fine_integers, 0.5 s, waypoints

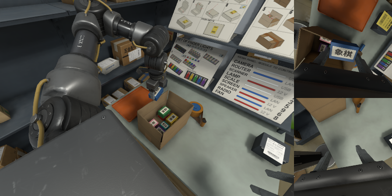R 433 -138 235, 12 52 -85, 98 -22 0, 79. L 453 377 260, 18 7 -98, 95 25 19, 77. Base. Head 49 46. Camera 103 61 696, 46 52 -72, 75 -66 0
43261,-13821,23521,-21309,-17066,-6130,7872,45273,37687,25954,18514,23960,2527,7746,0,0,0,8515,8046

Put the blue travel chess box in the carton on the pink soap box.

43289,-13822,23522,-21313,-17068,-6138,7872,39461,33562,17454,21605,22176,1140,6631,-9,-1,-1,8508,8047
